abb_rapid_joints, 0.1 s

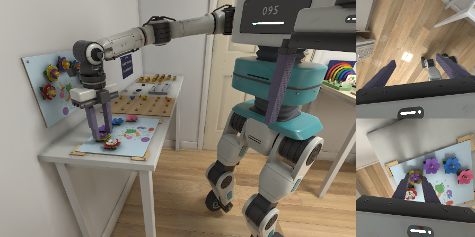R joints 81 17 -94 44 -94 80 -88, 626 -212 37, 2 -4 -100, -91 -42 0, 39. L joints -34 128 38 119 116 -73 48, 385 275 217, 0 0 -100, 0 -100 0, 128. Torso joints 372. Base. Camera 686 353 352, -49 -75 -45, -84 54 2
T_ROB_R: MoveAbsJ [81.3,17.4,-93.7,43.6,-94.0,79.7,-87.8], vmax, fine, tool0;
T_ROB_R: g_MoveTo 39.4;
T_ROB_L: MoveAbsJ [-34.4,128.2,37.8,118.5,116.2,-73.3,47.7], vmax, fine, tool0;
T_ROB_L: g_MoveTo 128.0;
Set_torso [371.8];
Set_base [0.0,0.0,0.0];

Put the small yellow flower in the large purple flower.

T_ROB_R: MoveAbsJ [82.8,19.1,-93.4,46.5,-93.7,81.2,-86.7], vmax, fine, tool0;
T_ROB_R: g_MoveTo 45.4;
T_ROB_L: MoveAbsJ [-34.4,128.2,37.8,118.6,116.2,-73.3,47.8], vmax, fine, tool0;
